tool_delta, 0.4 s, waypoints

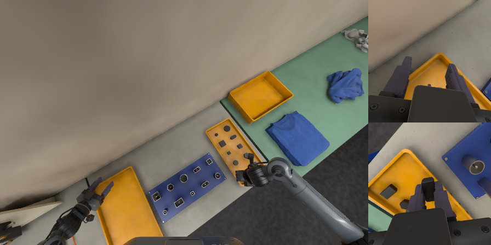R 300 821 10, 1 100 0, -100 1 -1, 19. L -405 801 -22, 25 62 75, 95 0 -31, 59. Base. Head 0 69. Camera 972, 0 93 36, 100 0 0

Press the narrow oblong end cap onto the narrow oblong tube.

R490564499499500449481 L500500500500500500500 B500500500
